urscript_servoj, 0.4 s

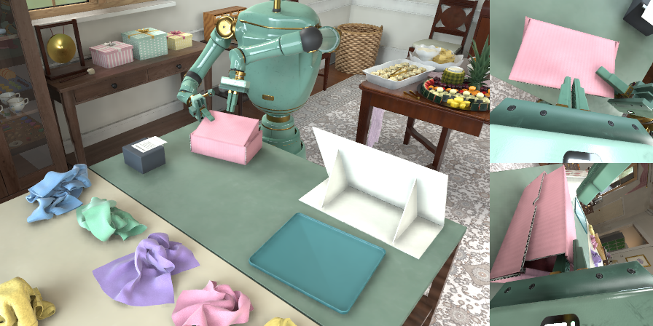R joints 25 33 -26 104 101 -44 -118, 536 -94 890, 48 85 -21, 30 7 95, 8. L joints 116 6 -110 102 101 -85 124, 501 -24 941, 41 -1 -91, 0 -100 1, 5. Torso joints 270. Base. Camera 1888 688 1625, -78 -36 -52, -43 90 1
servoj([0.4435, 0.5794, -0.4621, 1.8238, 1.7550, -0.7712, -2.0512]) # right
rq_move(236) # right
servoj([2.0195, 0.1114, -1.9208, 1.7770, 1.7609, -1.4751, 2.1618]) # left
rq_move(244) # left
set_torso([0.270])
set_base([0.000, 0.000, 0.0000])

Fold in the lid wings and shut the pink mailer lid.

servoj([0.4530, 0.5908, -0.4633, 1.8357, 1.7441, -0.7745, -2.0279]) # right
rq_move(171) # right
servoj([1.9649, 0.1307, -1.9259, 1.7117, 1.7560, -1.4491, 2.0719]) # left
rq_move(238) # left
